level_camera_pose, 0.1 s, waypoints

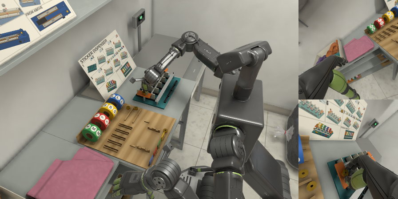R -19 931 1072, 0 100 0, -21 0 98, 8, tips 14 37 122, 22 65 125, 5 54 122, -10 43 56, -22 42 51. L -47 772 377, 1 100 0, 95 -1 -31, 96, tips 15 12 123, 21 -106 124, 4 -106 125, -13 -107 122, -28 -104 102. Base. Camera 1792, 0 68 73, 100 0 0
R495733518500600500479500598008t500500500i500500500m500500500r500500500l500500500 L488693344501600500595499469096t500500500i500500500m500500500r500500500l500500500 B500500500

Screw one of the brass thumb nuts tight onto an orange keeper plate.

R494733518500600500478500598014t500496500i499505500m500504500r500499501l501499501 L488693344500600500595500469096 B500499500
